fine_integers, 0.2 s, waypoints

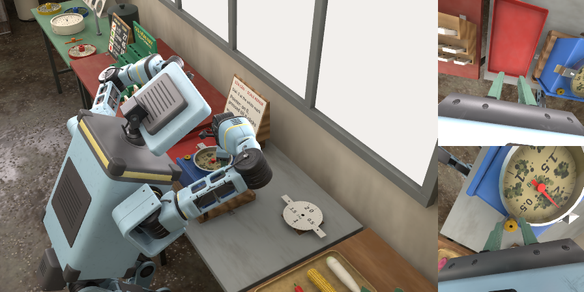R 444 -39 205, -1 1 -100, 61 79 0, 36. L 426 321 264, 1 0 -100, -1 -100 0, 30. Base. Camera -245 -1228 1397, 38 68 -62, 86 -50 -2
44367,-3857,20518,-10126,-29577,-78,3639,42629,32120,26420,-31407,181,-108,2964,0,0,0

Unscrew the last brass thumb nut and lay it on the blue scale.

44364,-3860,20519,-12667,-28587,-99,2040,42660,32114,26426,-31408,181,-114,2964,-4,-4,1
